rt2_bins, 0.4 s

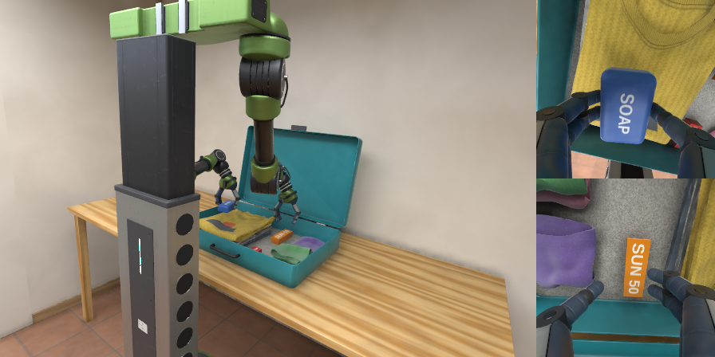R 548 -70 121, 0 1 -100, -15 99 1, 56, tips 0 -37 146, 12 36 147, -12 36 147. L 423 196 158, 0 0 -100, 22 -98 0, 54, tips 0 36 145, 12 -36 146, -12 -36 146. Base. Camera -656 -746 636, 81 54 -23, 56 -83 6

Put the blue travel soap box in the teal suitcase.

0 115 97 139 126 127 181 147 128 128 128 128 128 128 128 128 128 130 86 128 129 127 117 176 128 129 129 128 128 127 128 128 128 128 128 128
